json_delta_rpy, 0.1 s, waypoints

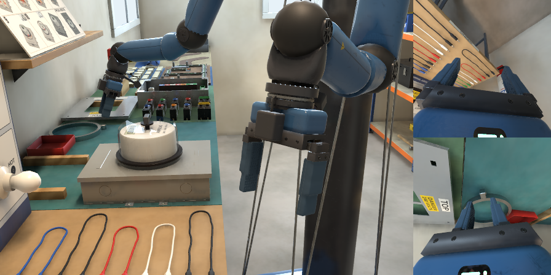R 299 -696 62, 36 -10 -93, 25 97 0, 38. L 526 305 203, 24 5 -97, -1 100 5, 94. Base. Camera 918 635 475, -60 -72 -35, -76 64 -3

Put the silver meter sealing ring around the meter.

{"right": {"position": {"x": 3.2, "y": 3.8, "z": -15.0}, "rotation": {"roll": -0.1, "pitch": 0.1, "yaw": -0.2}}, "left": {"position": {"x": 0.6, "y": 1.0, "z": -0.1}, "rotation": {"roll": -0.2, "pitch": 0.1, "yaw": 0.0}}, "base": {"forward": 0.2, "left": -0.5, "turn_left": 0.0}}
